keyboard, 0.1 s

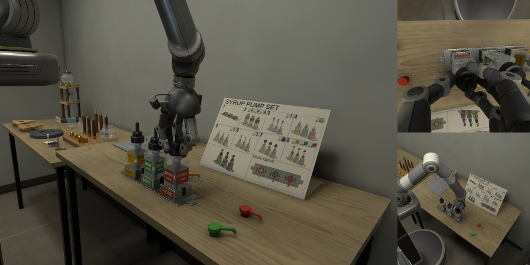R -52 223 747, -7 99 10, -64 -13 76, 38, tips 0 -26 175, 30 13 175, 0 36 179, -30 13 174. Base. Camera 381, 1 23 97, 100 -3 0

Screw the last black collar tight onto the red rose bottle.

> d1 f1 s1 x15
